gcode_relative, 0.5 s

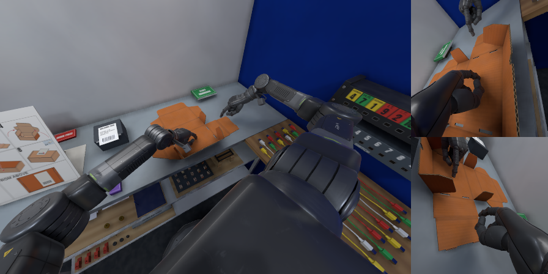R 384 -560 896, 5 3 -100, 75 66 6, 0, tips 32 78 95, 29 109 122, 5 40 64, -10 37 59, -22 38 54. L 409 -260 855, 1 -8 -100, -33 94 -8, 0, tips 33 -78 95, 29 -109 122, 6 -40 64, -10 -38 59, -22 -38 55. Base. Head -42 49. Camera 58 -55 1403, 47 -44 -77, -67 -74 1

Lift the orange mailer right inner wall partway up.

T1 G91 G1 X-76.0 Y-55.8 Z-24.5 A0.7 B-0.9 C-0.1 S0.0
T2 M100 (index) -0.2 -1.2 0.0
